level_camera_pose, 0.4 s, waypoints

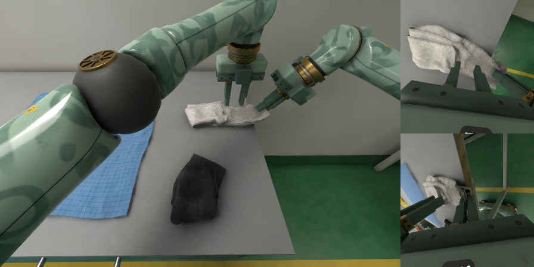R 182 306 372, -58 81 2, 81 58 0, 5. L 96 282 378, 1 100 -1, 100 -1 5, 30. Base. Head 0 48. Camera 486, 0 74 67, 100 0 0
R546576343442581502581558500005 L524571345501600499600499505030 B500500500 E500500

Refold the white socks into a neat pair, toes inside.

R546576343441581501581559500000 L516563343501600499600499505033
